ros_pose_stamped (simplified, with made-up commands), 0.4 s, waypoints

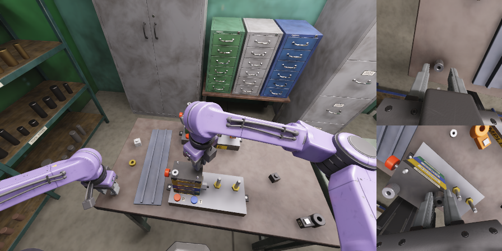R 386 -9 202, 0 0 -100, 73 -68 0, 19. L 327 326 47, 0 0 -100, 5 -100 0, 37. Base. Camera 128 6 671, 67 5 -74, 8 -100 0
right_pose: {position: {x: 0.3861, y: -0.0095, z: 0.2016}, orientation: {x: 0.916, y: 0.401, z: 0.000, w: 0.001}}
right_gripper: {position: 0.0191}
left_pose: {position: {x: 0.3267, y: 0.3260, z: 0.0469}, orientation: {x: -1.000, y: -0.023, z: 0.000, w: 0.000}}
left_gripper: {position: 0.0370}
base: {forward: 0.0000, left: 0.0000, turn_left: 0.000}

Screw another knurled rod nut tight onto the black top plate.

right_pose: {position: {x: 0.3862, y: -0.0093, z: 0.2005}, orientation: {x: 0.994, y: -0.107, z: 0.000, w: 0.004}}
right_gripper: {position: 0.0004}
left_pose: {position: {x: 0.3271, y: 0.3263, z: 0.0468}, orientation: {x: -1.000, y: -0.023, z: 0.000, w: 0.000}}
